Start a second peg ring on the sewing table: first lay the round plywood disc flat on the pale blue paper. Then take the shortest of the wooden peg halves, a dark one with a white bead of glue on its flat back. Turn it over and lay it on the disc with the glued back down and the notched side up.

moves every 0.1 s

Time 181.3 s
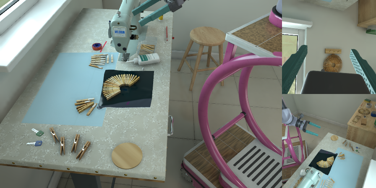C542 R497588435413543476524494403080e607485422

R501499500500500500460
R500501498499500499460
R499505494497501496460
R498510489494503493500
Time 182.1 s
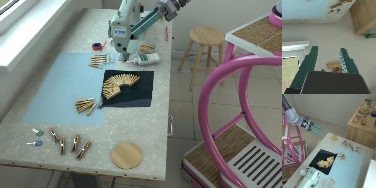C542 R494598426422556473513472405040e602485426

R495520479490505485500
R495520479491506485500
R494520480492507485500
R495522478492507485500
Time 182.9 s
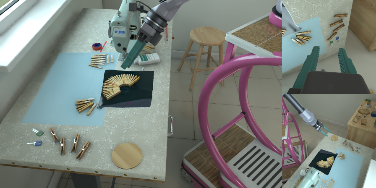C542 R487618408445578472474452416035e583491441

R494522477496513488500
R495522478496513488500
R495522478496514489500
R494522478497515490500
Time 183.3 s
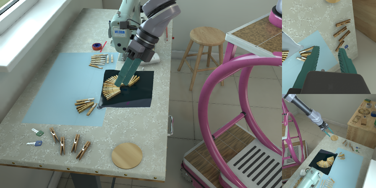C542 R484628398453586478449454427035e571501448

R495522477497516491500
R494522480498517493500
R495521479498517494500
R495520479498517495500
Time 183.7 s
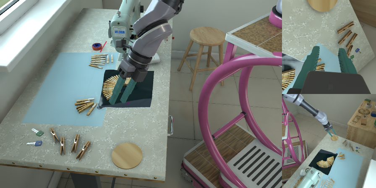C542 R481638389459590486428458445035e566513440

R494519481498518496500
R495519480498518497500
R495519481498518497500
R495518482498518498500
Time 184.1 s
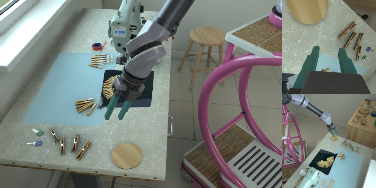C542 R478647381461592494414461468035e565525429

R495517482498518499500
R496517482497518499500
R495517483497518500500
R496517484497518500500
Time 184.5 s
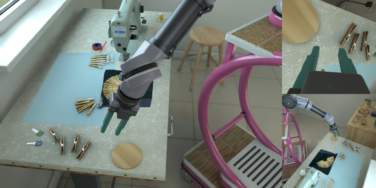C542 R475655373461592501408462494035e566539419

R497516483497516500500
R496512488498514501500
R498508491499510501500
R499504495499505501500
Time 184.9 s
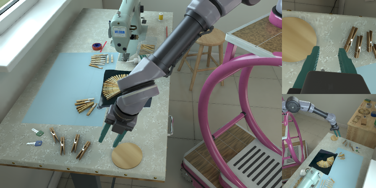C542 R474660368462592506409461512035e567552413

hold
hold
R501498500500500500500
hold
R500500500
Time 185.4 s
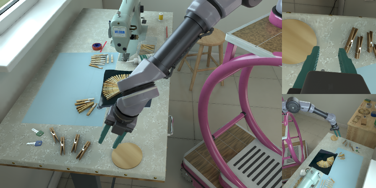C542 R474660368462592505409461513035e567553413

R495505501
R489511502
R486516503
R487516502
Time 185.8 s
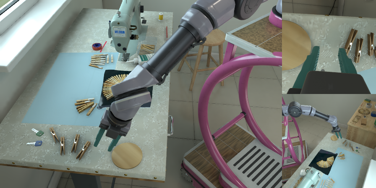C542 R469666369462592506409461513035e565562414

R493515501
R501512500
R509506499
R514501498
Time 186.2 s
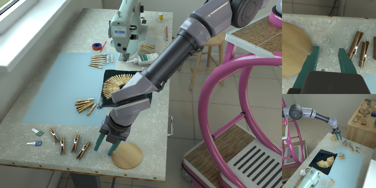C542 R470670368462592505409461513035e565568415

R519498498
R524499498
R527498497
R527499497
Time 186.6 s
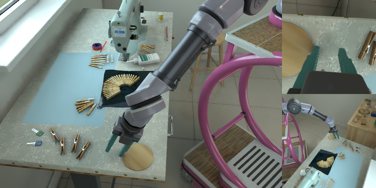C542 R479670367461592505409461513035e568557411

R526498497
R526498497
R526499497
R525499498
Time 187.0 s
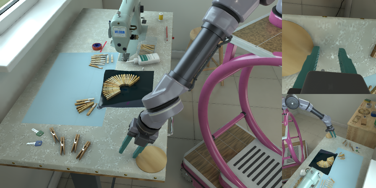C542 R490670366461592505409461513035e573549406

R522499498
R518498498
R511499499
hold
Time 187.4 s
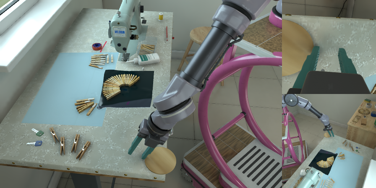C542 R496670365461592505409461513035e577544403

hold
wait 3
R501497500
hold
hold
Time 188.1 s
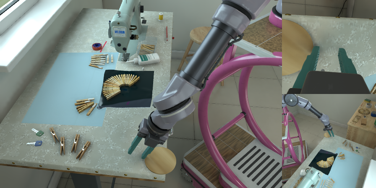C542 R496670365462592505409461513035e577544403

hold
hold
R502499501e495499505
Re489499511
Re486499514
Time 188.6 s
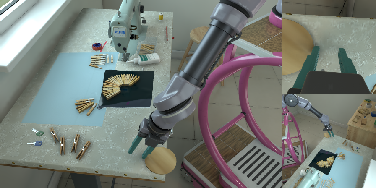C542 R496670365462592506409461513035e575544406

Re486501515
Re486501515
Re485503516
R500497500e488501513
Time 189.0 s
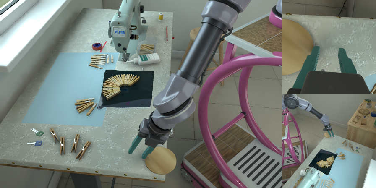C542 R496670365462592506409461513035e569544412

R500490500500501503500e499494503
R504485499502502507500e513487489
R516487497503504510500
R526491495504507513500
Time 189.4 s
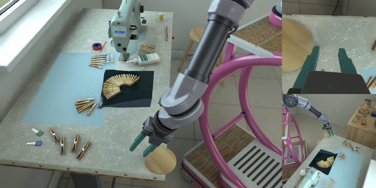C542 R499666364454588509413453515035e574540408

R532494493505508515500
R534495493505508516500
R535496493505509516500
R535495493505509516500
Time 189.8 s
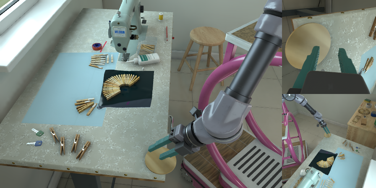C542 R513664361438575522428434520035e595540390

R534496493505508516500
R533498493505507516500
R527505495505505516500
R519511496504501516500
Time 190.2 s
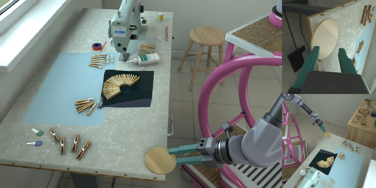C542 R526664358425557534447418521035e615550378

R510517498504497515500e525541488
R502519499504494514500e514539494
R491514503503495511500
R485506504502496507500
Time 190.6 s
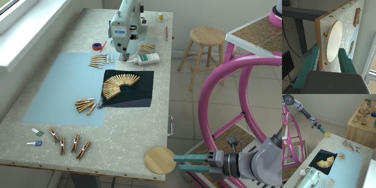C542 R527672357414539532463408513035e622566374

R484501505501497505500
R487500504501498503500
R493499502
hold
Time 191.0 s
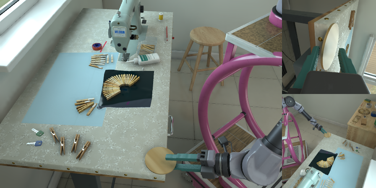C542 R521672359411534530467406511035e621570375

hold
R501495500
R501490500
R500488501
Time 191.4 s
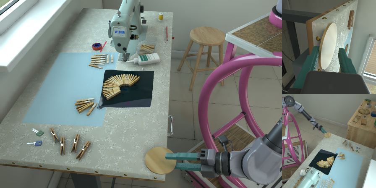C542 R521670359411535530467406511035e621568375

R499488501
R500489501
R501491500
R501494500
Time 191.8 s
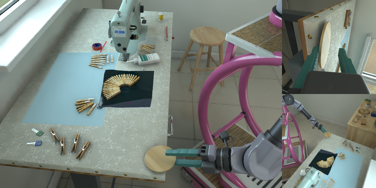C542 R521666359411535530467406511035e621564374

hold
hold
R501499500500500500465
hold
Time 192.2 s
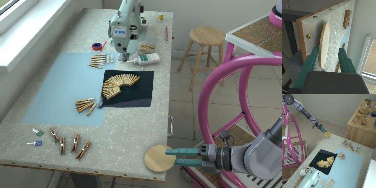C542 R521666359411535530467406511035e621564374

hold
hold
hold
hold
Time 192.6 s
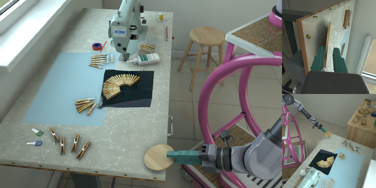C542 R521666359411535530467406511003e621564374

hold
hold
R500498501
R497491501
R493483502
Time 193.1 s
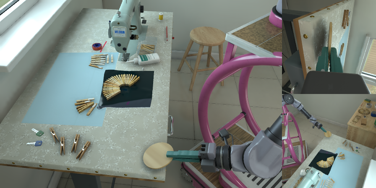C542 R520664359411535529467406511002e621563374

R490482503
R489485504
R493492503
hold
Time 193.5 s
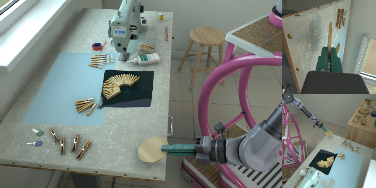C542 R516659361411535530467406511002e619558375

hold
R495496507500502501500
R487494515500504500500
R477493525500507499500
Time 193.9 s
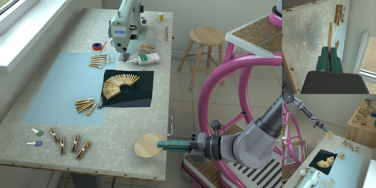C542 R512657365412535533467406512002e617558376

R471492533500509499500
R467494539500510499500
R466496540500510499500
R465497541500509499500
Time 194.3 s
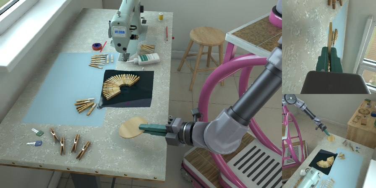C542 R498656382419536546468407517002e605557381

R464497541500508499500
R464498541499508499500
R465498541499507499500
R465497541499506499500
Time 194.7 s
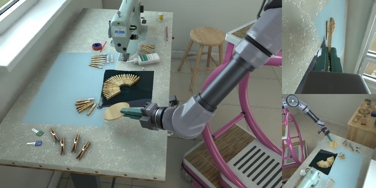C542 R485655398424538553468407521002e591558389

R465497540499505499500
R465497540499503499500
R465497540499502499500
R465497540499502499500
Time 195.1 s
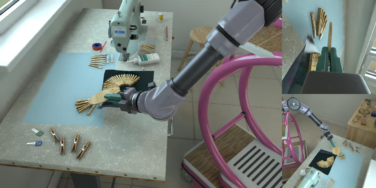C542 R467655418429540557468408524002e579559399

R465498540498502499500
R465497540498500499500
R465498540498499499500
R466499540499499499500
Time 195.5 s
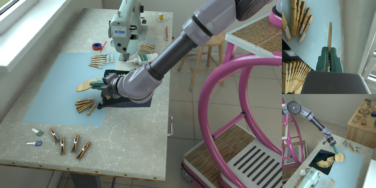C542 R452654436430543557467410527002e568560411

R467503539499500499500
R473512531499500499500
R482520522
R491519511
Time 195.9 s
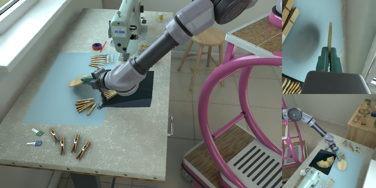C542 R442661448431545557465410528002e560568422

R497513504500499500523
R500506501
hold
hold
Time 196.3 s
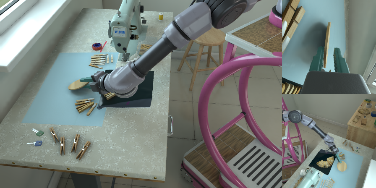C542 R441664449430545556465411528017e559572424

hold
hold
hold
R502500499498500498500
R503502498496500495500
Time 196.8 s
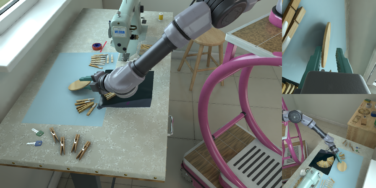C542 R442664449431546555464411529025e559571424

R504503498493501491500
R506506497490500487500
R506506497489500486500
R507506496488500485500
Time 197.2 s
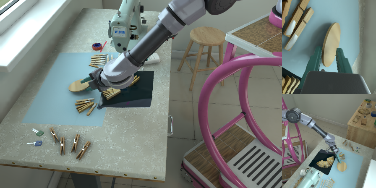C542 R443667447440564549450423540025e554564433

R505504497488500485500
R503502498488500485500
R505502497489500485500
R506502497490500486500
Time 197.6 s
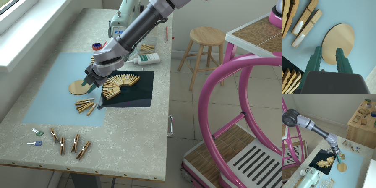C542 R445669446456582536436443552025e549560447

R506501496492500490500
R504500497494500493500
R503499498
hold
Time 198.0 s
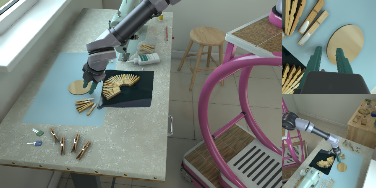C542 R446670445466590528430456556025e547562453

hold
hold
R501493500497501500500
R501488499493503501490
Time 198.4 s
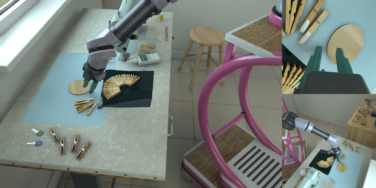C542 R446668445466590526431457559025e547561454

R499484497490506502500
R499484492487509502500
R498487488485510503500
R497491484484510503500
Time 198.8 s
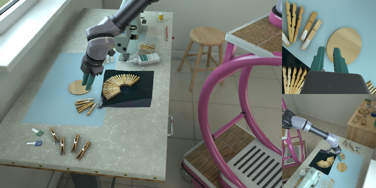C542 R445663440464593512441468574015e546554460

R496495482483510504500
R496498481483510504500
R496501481484510504500
R495503482484510505500
